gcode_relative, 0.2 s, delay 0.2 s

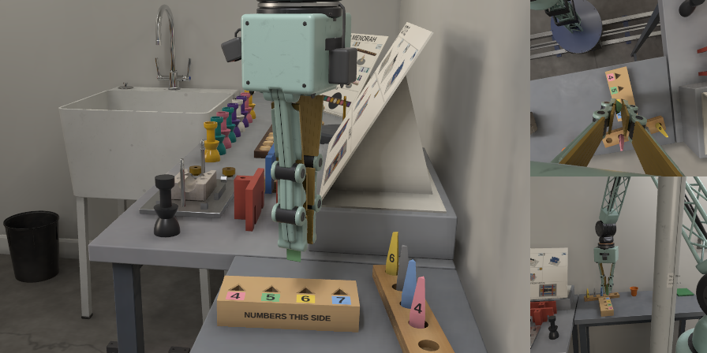R 610 305 123, 1 -1 -100, 31 95 0, 14. Camera 664 -353 375, -13 95 -28, 99 14 1

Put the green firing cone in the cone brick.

G91 G1 X-6.1 Y2.8 Z-12.2 A-0.3 B0.1 C5.7 S0.0
